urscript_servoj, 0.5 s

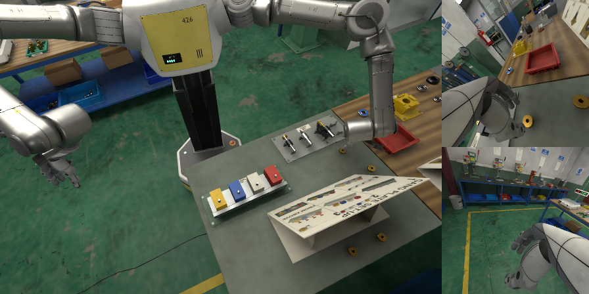R joints 116 71 -125 108 -93 90 -3, 541 -400 338, 35 -13 -93, -49 -87 -7, 51, tips 13 17 134, 26 84 135, 7 84 136, -11 43 71. L joints 68 75 -111 72 -92 75 -31, 462 613 61, 0 -1 -100, 71 -71 1, 40, tips 14 -23 134, 25 -79 135, 7 -79 135, -11 -44 72. Torso joints 841. Base. Camera 886 42 880, -55 3 -84, 18 98 -9
servoj([2.0259, 1.2457, -2.1780, 1.8900, -1.6284, 1.5664, -0.0503]) # right
rq_move(130) # right
set_thumb([0.013, 0.017, 0.134]) # right
set_index([0.026, 0.084, 0.135]) # right
set_middle([0.007, 0.084, 0.136]) # right
set_ring([-0.011, 0.043, 0.071]) # right
servoj([1.1817, 1.3055, -1.9451, 1.2605, -1.6079, 1.3058, -0.5391]) # left
rq_move(157) # left
set_thumb([0.014, -0.023, 0.134]) # left
set_index([0.025, -0.079, 0.135]) # left
set_middle([0.007, -0.079, 0.135]) # left
set_ring([-0.011, -0.044, 0.072]) # left
set_torso([0.841])
set_base([0.000, 0.000, 0.0000])

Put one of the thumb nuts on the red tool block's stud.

servoj([2.0254, 1.2451, -2.1780, 1.8890, -1.6283, 1.5661, -0.0507]) # right
rq_move(131) # right
set_thumb([0.013, 0.018, 0.134]) # right
set_index([0.026, 0.085, 0.135]) # right
set_ring([-0.011, 0.044, 0.071]) # right
servoj([1.1816, 1.2773, -1.9770, 1.2371, -1.5886, 1.2789, -0.5358]) # left
set_base([0.000, 0.000, -0.0001])
